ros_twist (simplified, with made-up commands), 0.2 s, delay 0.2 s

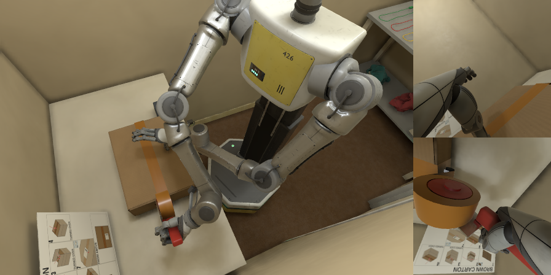R 719 80 1016, 86 -51 -4, 15 33 -93, 0, tips 23 67 115, 22 44 80, 6 38 76, -10 32 72. L 510 -250 957, 60 -42 -68, -55 40 -73, 104, tips 6 38 115, 25 -142 112, 6 -143 112, -12 -143 108. Base. Camera 669 272 1886, -34 -35 -87, -74 67 2

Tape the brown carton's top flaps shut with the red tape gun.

right_twist: {linear: {x: -0.030, y: -0.080, z: 0.021}, angular: {x: 0.52, y: -0.19, z: -0.02}}
right_gripper: {position: 0.000}
right_thumb: {thumb_x: 0.000, thumb_y: 0.000, thumb_z: 0.000}
right_index: {index_x: 0.000, index_y: 0.000, index_z: 0.000}
right_middle: {middle_x: 0.000, middle_y: 0.000, middle_z: 0.000}
right_ring: {ring_x: 0.000, ring_y: 0.001, ring_z: 0.005}
left_twist: {linear: {x: 0.000, y: -0.003, z: -0.001}, angular: {x: 0.00, y: 0.00, z: 0.00}}
left_gripper: {position: 0.104}
left_thumb: {thumb_x: 0.000, thumb_y: 0.000, thumb_z: 0.000}
left_index: {index_x: 0.000, index_y: 0.000, index_z: 0.000}
left_middle: {middle_x: 0.000, middle_y: 0.000, middle_z: 0.000}
left_ring: {ring_x: 0.000, ring_y: 0.000, ring_z: 0.000}
cmd_vel: {linear: {x: 0.000, y: 0.000}, angular: {z: 0.00}}
